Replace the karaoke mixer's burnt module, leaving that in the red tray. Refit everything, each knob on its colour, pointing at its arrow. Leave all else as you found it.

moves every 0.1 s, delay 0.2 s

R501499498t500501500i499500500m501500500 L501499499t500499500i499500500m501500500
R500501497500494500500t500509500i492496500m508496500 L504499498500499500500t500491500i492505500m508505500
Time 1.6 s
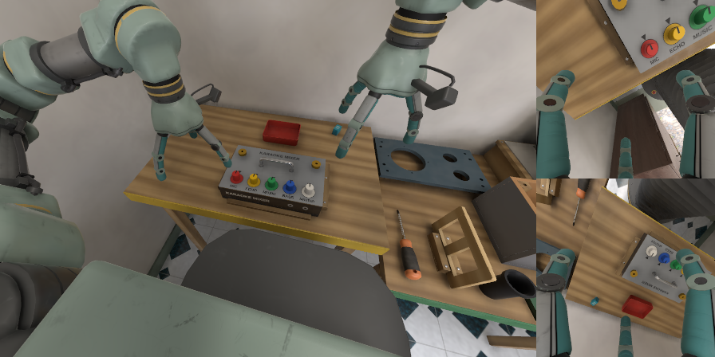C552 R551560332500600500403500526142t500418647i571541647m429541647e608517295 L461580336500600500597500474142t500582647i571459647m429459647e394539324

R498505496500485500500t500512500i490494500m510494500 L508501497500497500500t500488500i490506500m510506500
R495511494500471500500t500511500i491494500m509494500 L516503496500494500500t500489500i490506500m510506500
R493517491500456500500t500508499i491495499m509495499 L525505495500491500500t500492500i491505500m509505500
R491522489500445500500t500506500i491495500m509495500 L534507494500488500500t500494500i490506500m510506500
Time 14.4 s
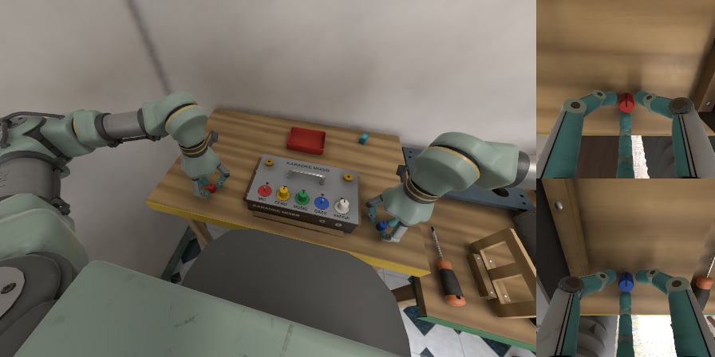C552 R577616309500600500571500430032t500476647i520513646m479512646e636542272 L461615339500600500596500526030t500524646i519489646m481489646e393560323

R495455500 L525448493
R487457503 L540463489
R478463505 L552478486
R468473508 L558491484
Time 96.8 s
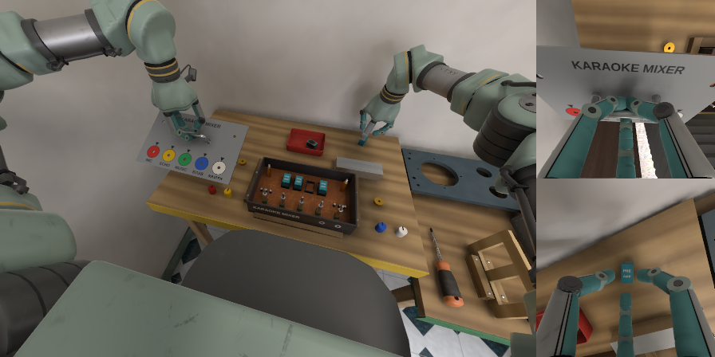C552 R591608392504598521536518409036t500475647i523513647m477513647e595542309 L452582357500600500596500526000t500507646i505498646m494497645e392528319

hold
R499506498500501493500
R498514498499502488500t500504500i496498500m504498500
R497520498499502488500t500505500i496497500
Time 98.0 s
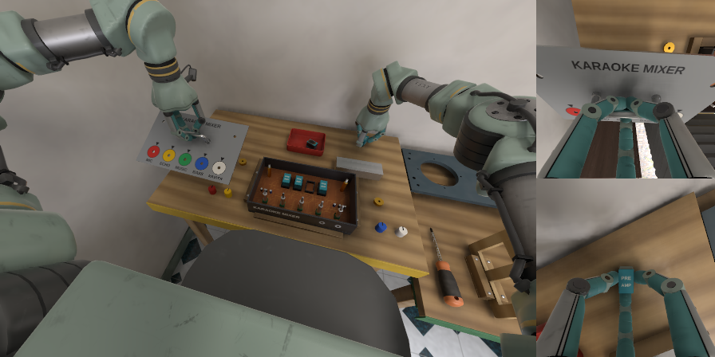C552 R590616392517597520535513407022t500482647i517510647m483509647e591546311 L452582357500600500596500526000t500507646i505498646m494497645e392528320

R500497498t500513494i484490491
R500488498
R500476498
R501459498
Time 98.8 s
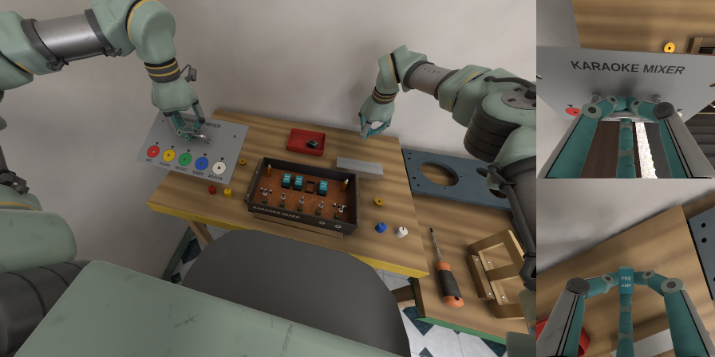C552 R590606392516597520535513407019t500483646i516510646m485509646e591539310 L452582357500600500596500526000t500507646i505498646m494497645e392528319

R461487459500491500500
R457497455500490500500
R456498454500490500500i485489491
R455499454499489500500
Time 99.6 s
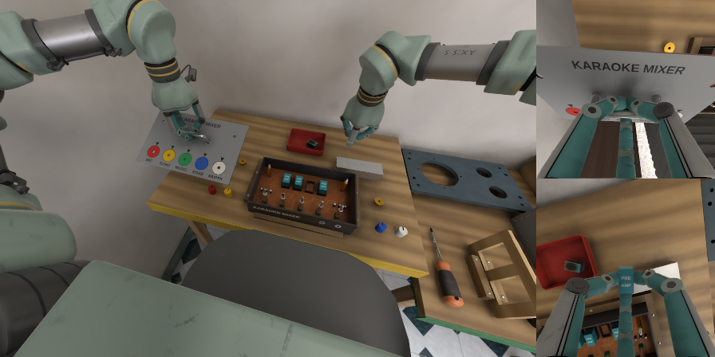C552 R567595369513596523552513416019t500483646i516509646m485508646e602522301 L452582357500600500596500526000t500507646i505498646m494497645e392528319

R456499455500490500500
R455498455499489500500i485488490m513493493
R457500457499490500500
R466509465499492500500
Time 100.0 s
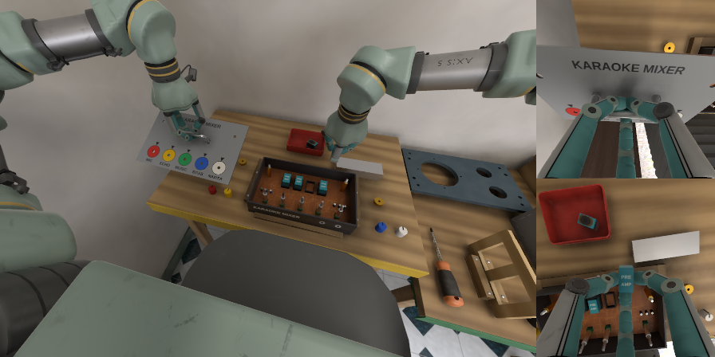C552 R549595352510596525564513424018t500483646i516509646m487508645e601519300 L452582357500600500596500526000t500507646i505498646m494497645e392528320

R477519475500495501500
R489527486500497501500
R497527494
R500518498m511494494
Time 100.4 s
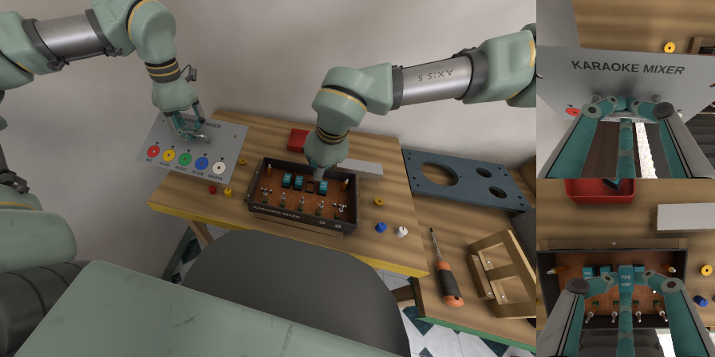C552 R536597340507597525571513431018t500483646i516509646m487508645e596519303 L452582357500600500596500526000t500507646i505498646m494497645e393528320

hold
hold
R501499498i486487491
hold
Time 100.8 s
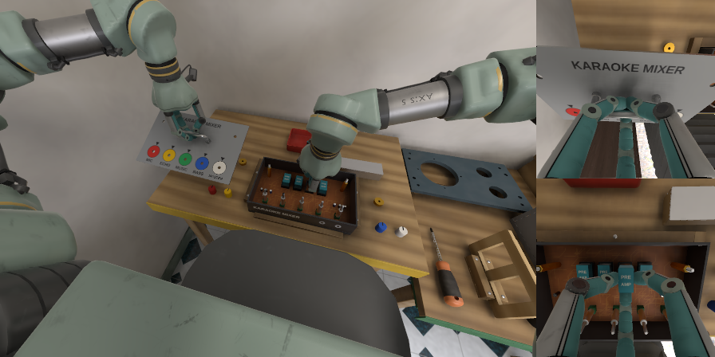C552 R535605338506597525572513432018t500483646i516509646m487508645e595524305 L452582357500600500596500526000t500507646i505498646m494497645e393528320

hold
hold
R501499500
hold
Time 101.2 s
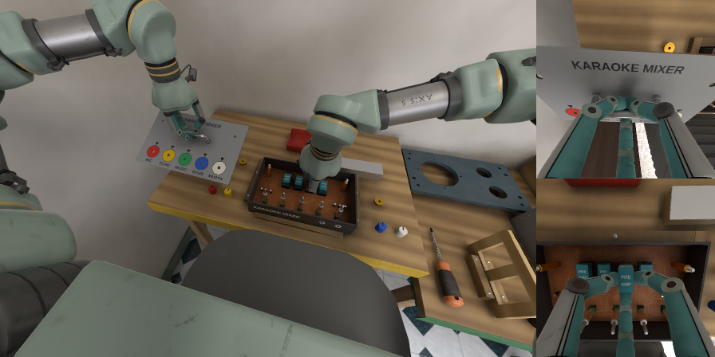C552 R535605338506597525572513432018t500483646i516509646m487508645e595524305 L452582357500600500596500526000t500507646i505498646m494497645e393528320

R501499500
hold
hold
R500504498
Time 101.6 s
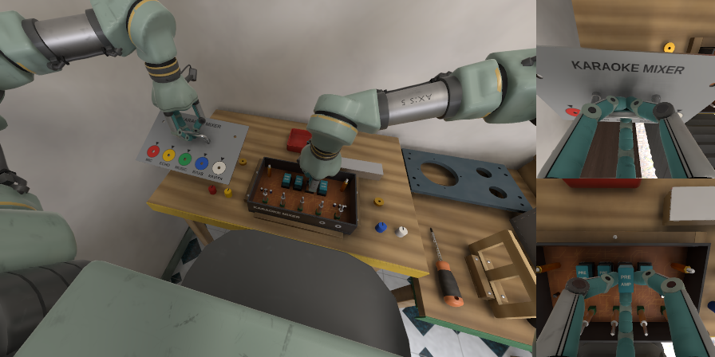C552 R535605339506597525572513432018t500483646i516509646m487508645e595524305 L452582357500600500596500526000t500507646i505498646m494497645e393528320

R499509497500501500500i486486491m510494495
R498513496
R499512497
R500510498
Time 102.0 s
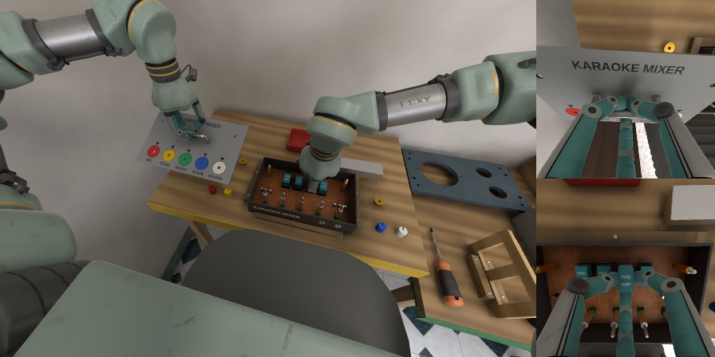C552 R535607338506597525572513432018t500483646i516509646m487508645e595525306 L452582357500600500596500526000t500507646i505498646m494497645e393528320

R501509499
hold
R500502499
hold
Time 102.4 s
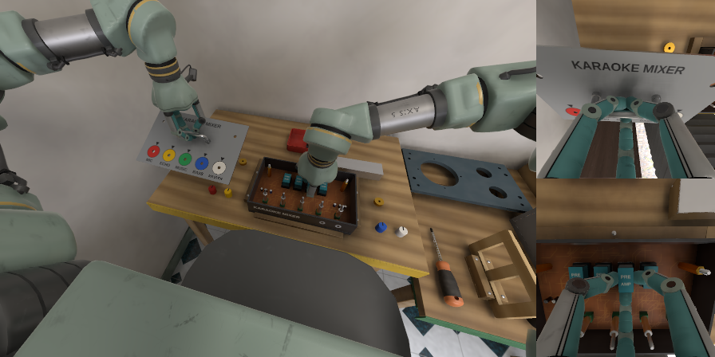C552 R534611338507597525571513431018t500483646i516509646m487508645e594528307 L452582357500600500596500526000t500507646i505498646m494497645e393528320

Ri486486490m509495495
hold
R501499499t501510495i489490493m506496497
Rt500503498i496496498m502499499
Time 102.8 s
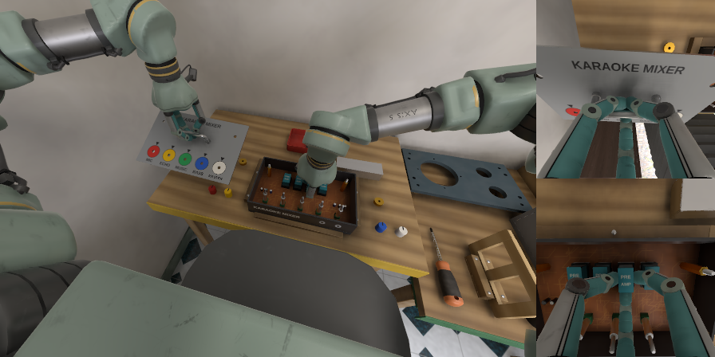C552 R534612338507597525571513431018t500483646i516509646m487508645e594528307 L452582357500600500596500526000t500507646i505498646m494497645e393528320

R501498499t500499500i501500500m499500500
Rt500498500i502501500m498501500
Rt500497500i503501500m497502500
Rt500497500i503501500m497502500
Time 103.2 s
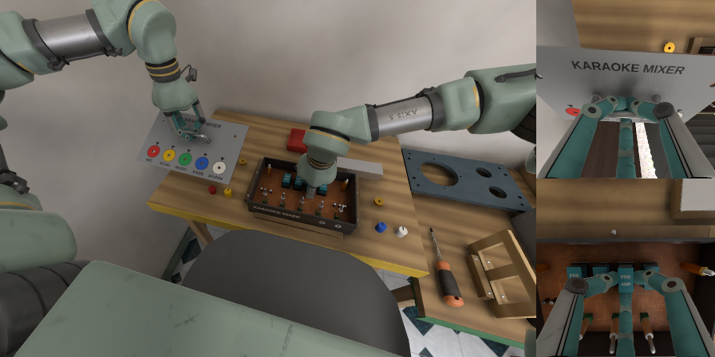C552 R534612338507597525571513431020t500482646i517509646m486508645e594528307 L452582357500600500596500526000t500507646i505498646m494497645e393528320

R501498499t500497500
R501493499t500497500i501500500
R500487499
R500481499
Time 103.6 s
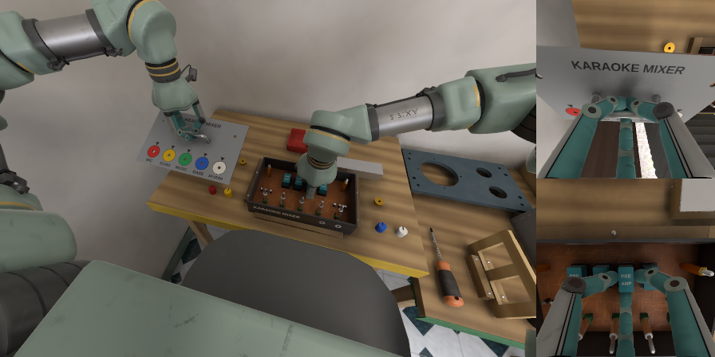C552 R534612338507597525571513431026t500480646i520510646m483510645e594528307 L452582357500600500596500526000t500507646i505498646m494497645e393528320

R501481499498500501500i500501500m499501500
R503485504486500503500t500499501m498501501
R505490509474499506500m498501501
R503494509476499507500m498501501
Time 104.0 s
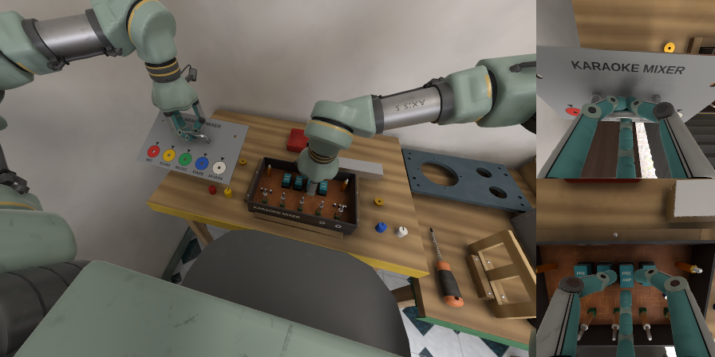C552 R534607338506597525571513431028t500477646i520510646m482510645e594525306 L452582357500600500596500526000t500507646i505498646m494497645e393528320

R501496504
hold
R501498497500500500500
hold
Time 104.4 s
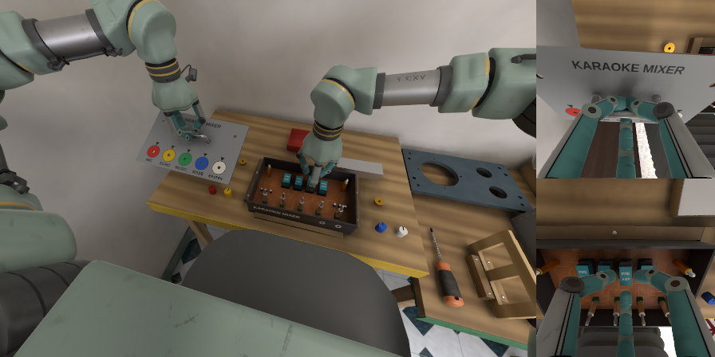C552 R535604340500600500572500430030t500476647i520511646m480512646e594527306 L452582357500600500596500526000t500507646i505498646m494497645e393528319

hold
hold
R500503499t500506500i496498500m504497500
R500505499
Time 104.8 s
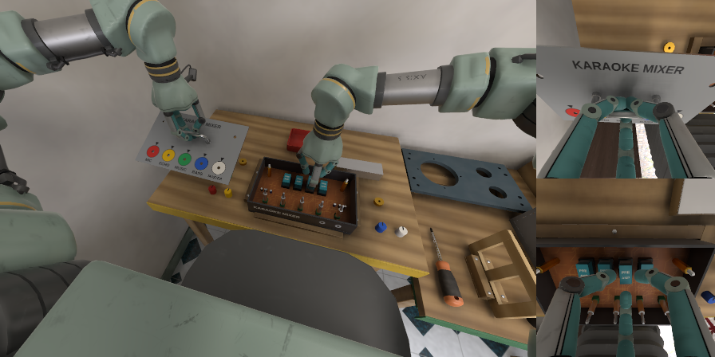C552 R535604340500600500572500430030t500476647i520511646m480512646e595527306 L452582357500600500596500526000t500507646i505498646m494497645e393528320

R500505498t500506500i496498500m504497500
Rt500506500i496498500m504498500
Rt500506500i496498500m504498500
Rt500506500i496498500m505498500
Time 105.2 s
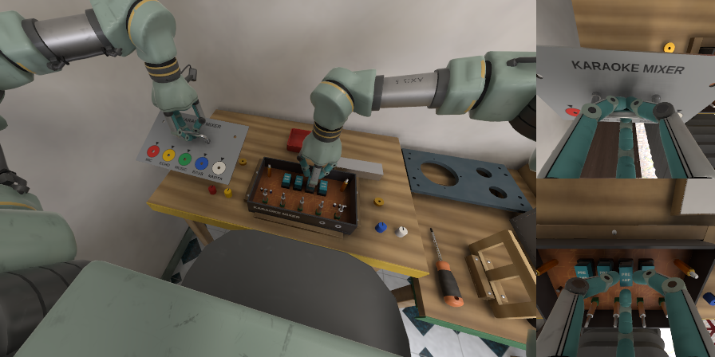C552 R535606340500600500571500430021t500482647i517509646m484509647e594528307 L452582357500600500596500526000t500507646i505498646m494497645e393528320

Rt500506500i496498500m505497500
Rt500506500i496498500m505497500
Rt500506500i496498500m505497500
Ri496497500m505497500
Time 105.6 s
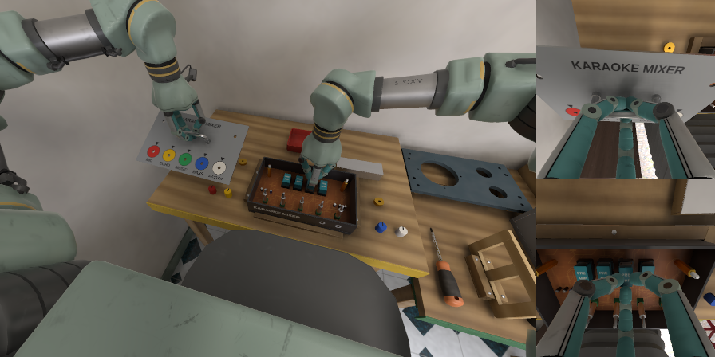C552 R535606340500600500572500430010t500489647i512507647m488507647e595528307 L452582357500600500596500526000t500507646i505498646m494497645e393528320

Ri496497500m505497500
R501499499t500502499i495497500
R501503499t500503498i498499499m503498498
R501507499t500506497i495497497m507496496
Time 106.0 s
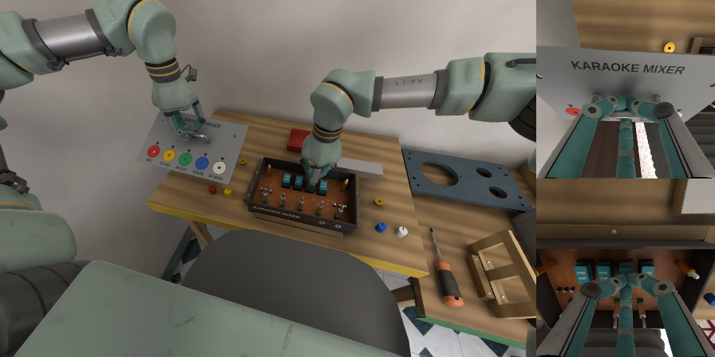C552 R535606340500600500572500430001t500494648i509505647m492505648e594528307 L452582357500600500596500526000t500507646i505498646m494497645e393528320

R501510498i495497496
R501511498
R501513498t500508496i491495495m510494494
R501516499t500511495i488493493m513491492
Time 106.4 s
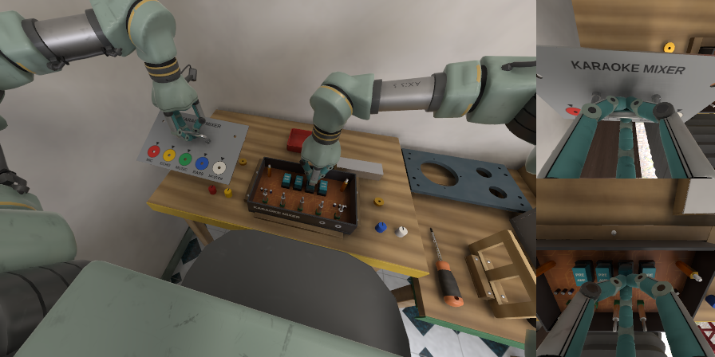C552 R535607340500600500572500430000t500494647i507504647m494504647e595529307 L452582357500600500596500526000t500507646i505498646m494497645e393528320

R502515499t500510495m513491492
R502510498
R502504498
R502497498t500509495i489493493m511492493
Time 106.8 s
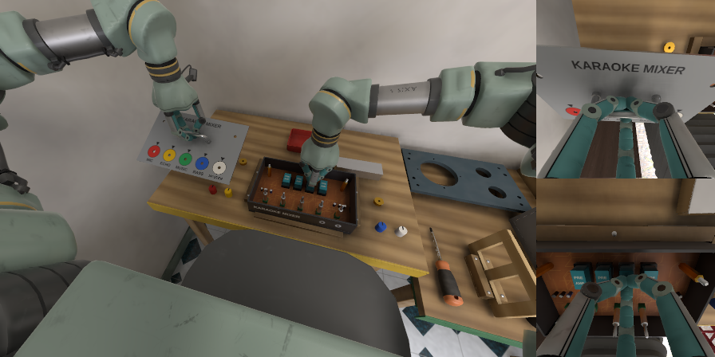C552 R535609341500600501572501430000t500496647i507505647m495505647e595531308 L452582358500600500596500526000t500507646i505498646m494497645e393528320

R502488498t500498498i499499497m501498497
R502478498t500476501i518510501m482509501
R500473498t500468500i530517500m469517500
R500476497t500466500i529517501m469517501
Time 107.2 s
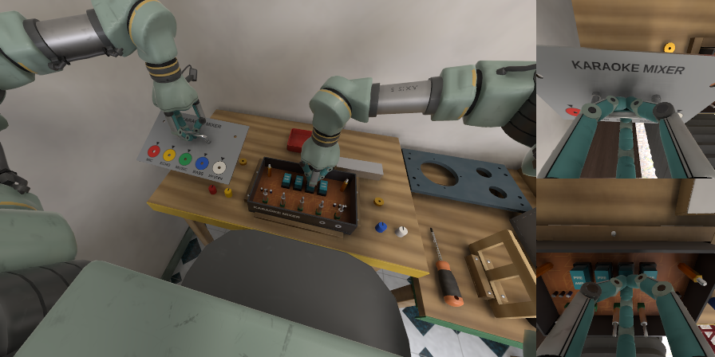C552 R535609340500600500572500430000t500494647i507504646m494505647e595530307 L452583358500600500596500526000t500507646i505498646m494497645e393528320

R500485498
Rm491505499
hold
hold
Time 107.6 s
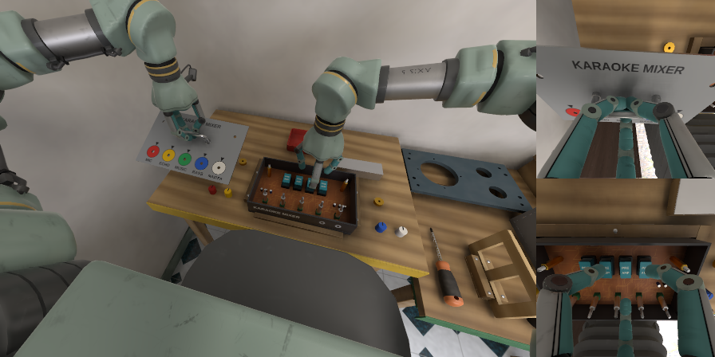C552 R535601340500600500572500430067t500458647i536521647m464521647e595525306 L452582357500600500596500526000t500507646i505498646m494497645e393528320

hold
hold
hold
R500498498
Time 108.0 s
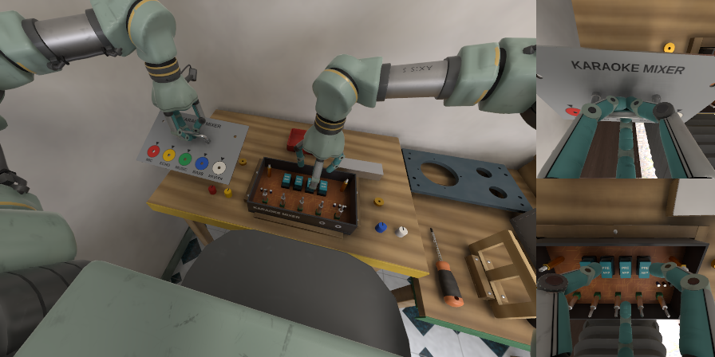C552 R535601340500600500571500430074t500455646i538522647m461522647e595525305 L452582357500600500596500526000t500507646i505498646m494497645e393528320

hold
hold
R506492501t500499500i501500500m499501500
R515486506
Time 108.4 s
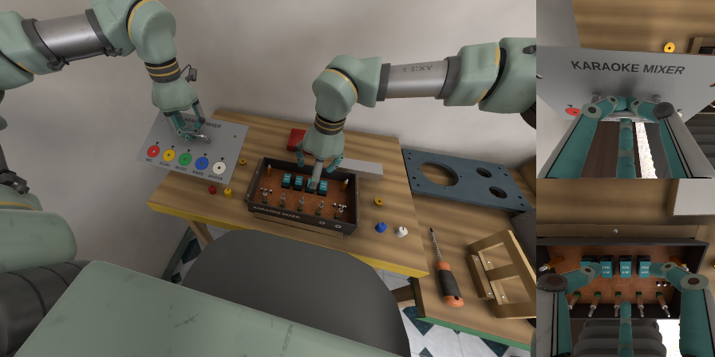C552 R535600340500600500572500430074t500455646i539523647m461522647e595524306 L452582357500600500596500526000t500507646i505498646m494497645e393528320

R532486514
R548492521
R558497526
R562499529
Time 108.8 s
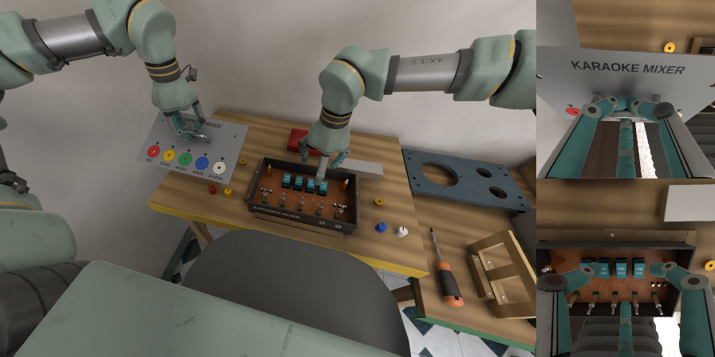C552 R539597342500600500572500430075t500454646i539522647m460523647e597523304 L452582357500600500596500526000t500507646i505498646m494497645e393528320

R561499529
R559501528
R552508524
R544518520
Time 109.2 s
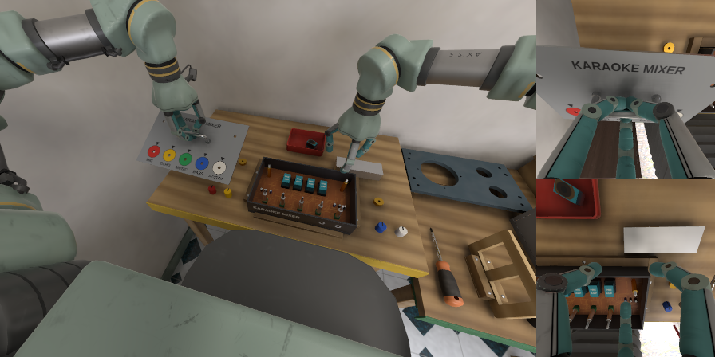C552 R560597352500600500571500430075t500454646i539522647m460523647e605524299 L452582357500600500596500526000t500507646i505498646m494497645e392528320

R529526512
R516527506
R506519501
hold
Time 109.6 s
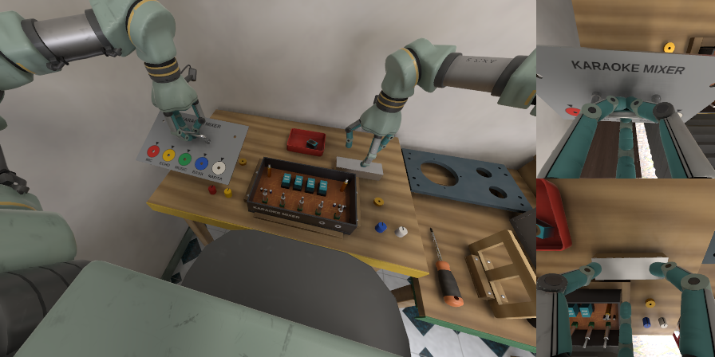C552 R576602360500600500572500430075t500454646i539522647m460523647e608529299 L452582357500600500596500526000t500507646i505498646m494497645e392528320

hold
hold
R500507499500499500500
R500516500
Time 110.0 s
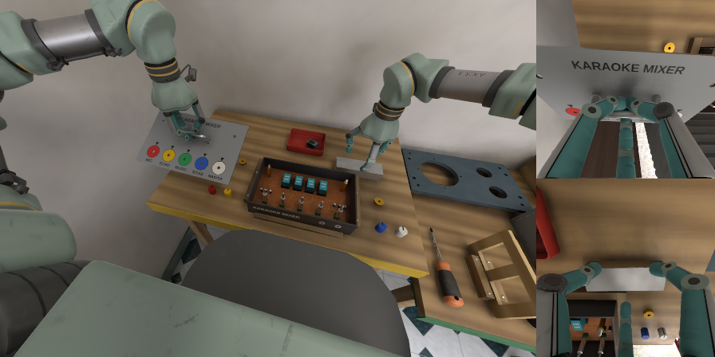C552 R577607361500600500572500430075t500454646i539522647m460523647e609532299 L452582357500600500596500526000t500507646i505498646m494497645e392528319

R499523500
R500523500t500504500i496498500m503498500
R500516499t500512500i490494500m510494500
Rt500512500i490494500m510494500
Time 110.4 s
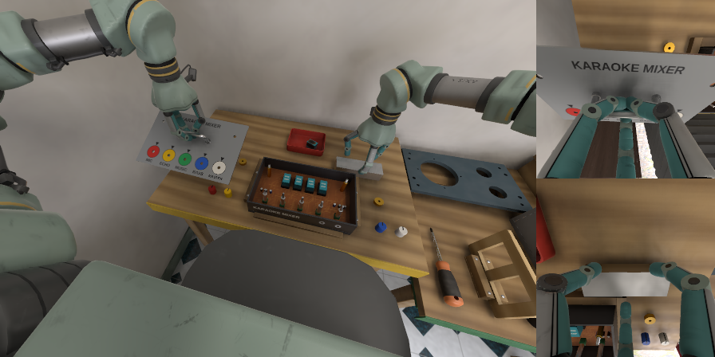C552 R577612361500600500572500431075t500454646i539522647m460523647e608535300 L452582357500600500596500526000t500507646i505498646m494497645e392528319

R500501498t500510500i491495500m507496500
Rt500500499i498500499m504498499
Rt500502498i494499498m509494497
Rt500505498i491498497m513492496
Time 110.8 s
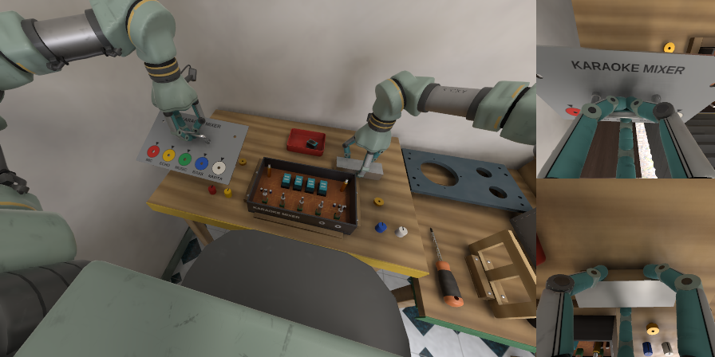C552 R577616362500600500572500431059t500464647i532517647m465521647e608537301 L452582357500600500596500526000t500507646i505498646m494497645e392528319

Rm512492497
Ri491500498
Rm510493497
R501497499
R501489498t500504499
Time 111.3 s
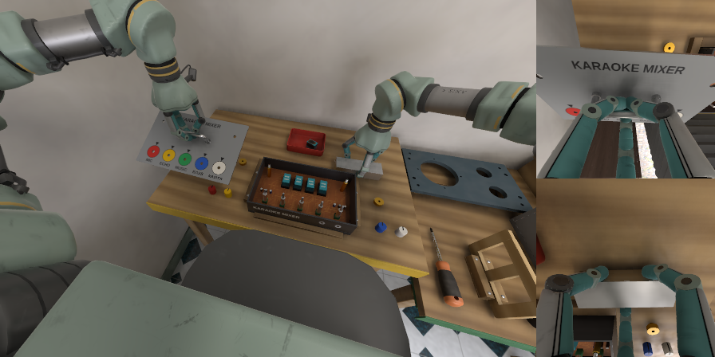C552 R577616361500600500572500431057t500465646i531516646m465520646e608537301 L452582357500600500596500526000t500507646i505498646m494497645e392528319

R501478498i492501498m512493497
R500461498
R498450498
R490448495
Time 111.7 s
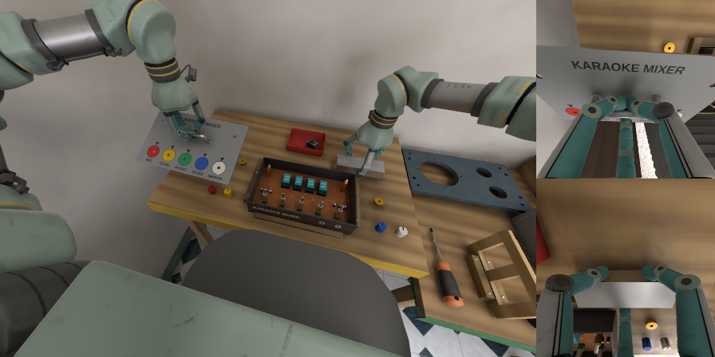C552 R577612361500600500572500431057t500465646i530517646m464520646e608536300 L452582357500600500596500526000t500507646i505498646m494497645e392528319

R478457490
R463473484
R452487480
R445496477
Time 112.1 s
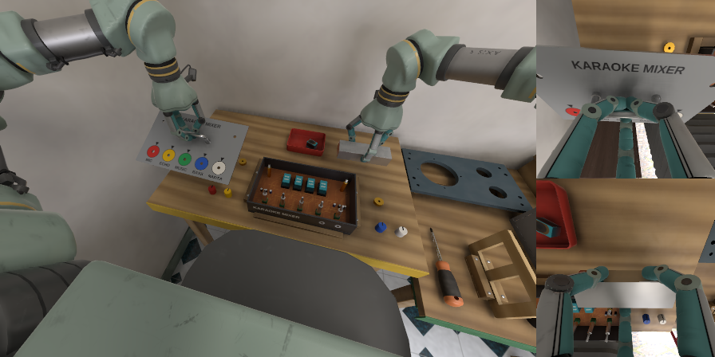C552 R572596360500600500572500431057t500465646i530517646m464520646e607526299 L452582357500600500596500526000t500507646i505498646m494497645e392528320

R444499477
R443499476
R444499476500501500500i493497498m512494497
R446500477
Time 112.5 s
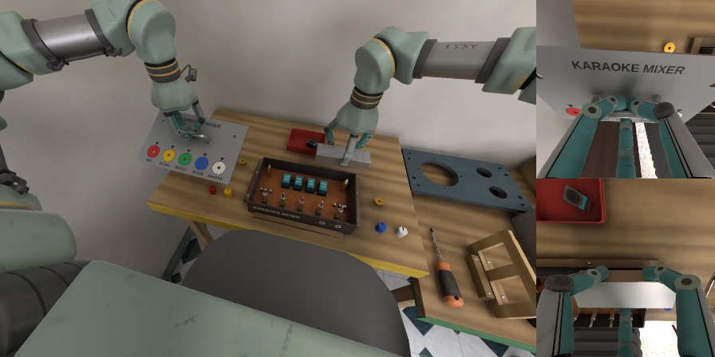C552 R553595353500600500572500431057t500465646i530517646m464520646e602522301 L452582357500600500596500526000t500507646i505498646m494497645e392528319

R452502480
R466510485
R480518491i493500499
R493523495t500505499
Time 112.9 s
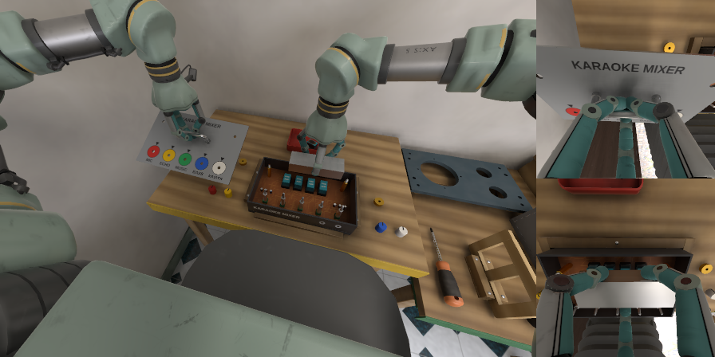C552 R535595345501600500572499430057t500465646i530515645m465520646e593522305 L452582357500600500596500526000t500507646i505498646m494497645e393528320

R499523498500500501500m511493498
R501515498
Rm511492497
Rt500504499
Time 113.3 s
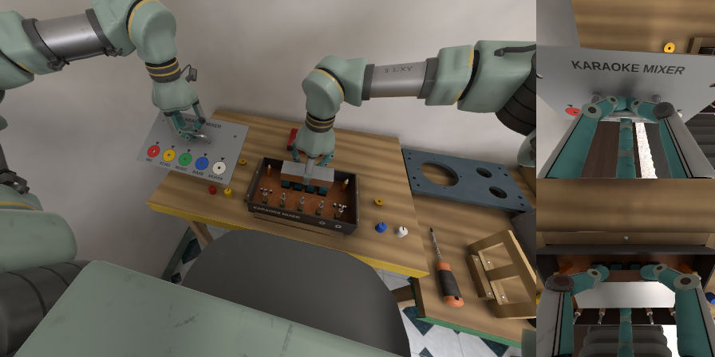C552 R531603344500600500572500430056t500465646i530515645m465520646e590526308 L452582357500600500596500526000t500507646i505498646m494497645e393528320

Ri493501499
hold
R501499499
R501503497502501500500i493501498
R501508496504502500500
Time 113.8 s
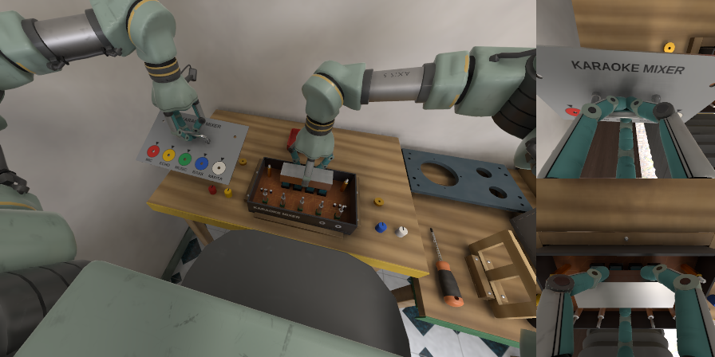C552 R531604344500600500572500430056t500465646i529515646m464520646e590528308 L452582357500600500596500526000t500507646i505498646m494497645e393528320

R501512494507501499500
R500513494508501498500i494498499m512494498
R499512494507500498500
R499510495505500499500
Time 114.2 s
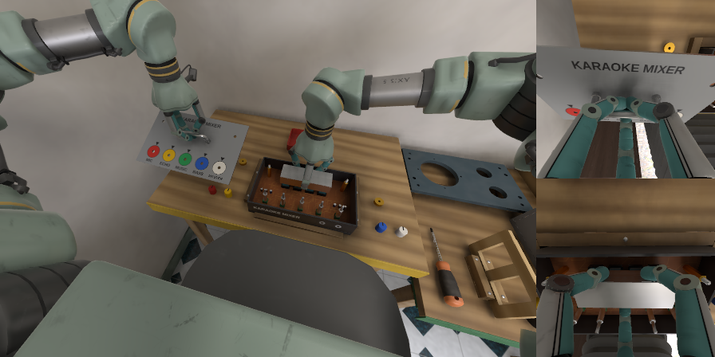C552 R531607343500600504571502429056t500465646i529515645m464520646e591529308 L452582357500600500596500526000t500507646i505498646m494497645e393528320

R500506498m512493497
R501503500i493500498
R502501502499500501500
R502500503497500501500m511493497
